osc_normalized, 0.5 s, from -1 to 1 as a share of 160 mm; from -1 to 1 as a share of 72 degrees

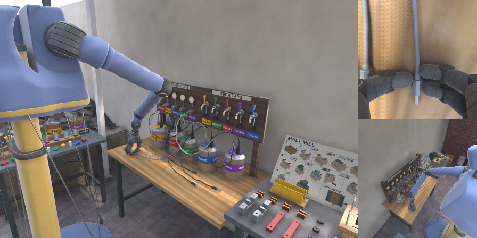R 560 156 3, -7 15 -99, -97 -23 3, 12, tips 0 -19 159, 15 12 159, -15 19 160. Base. Camera -212 -1355 845, 61 73 -31, 77 -64 2

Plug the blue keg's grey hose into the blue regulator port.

[0.002, -0.003, 0.003, 0.000, 0.000, 0.000, 0.87, 0.000, 0.000, 0.000, 0.000, -0.023, -0.001, 0.000, 0.000, 0.000, 0.000, 0.000, 0.000]
